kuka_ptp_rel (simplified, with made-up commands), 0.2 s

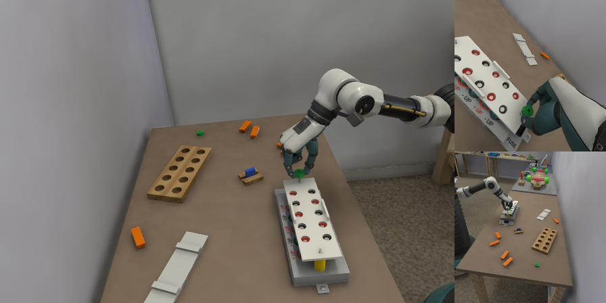R joints 34 14 81 11 -77 2, 607 -338 113, 0 0 -100, 100 -9 0, 9, tips 16 29 124, 15 62 125, 7 45 63, -10 43 56, -22 42 51. Torso joints 376. Base. Camera 986 292 667, -25 -80 -55, -93 36 -10

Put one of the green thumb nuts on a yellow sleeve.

PTP_REL {A1 -0.18, A2 -0.44, A3 -0.23, A4 -1.11, A5 0.32, A6 -0.37}
GRIP(0.0)
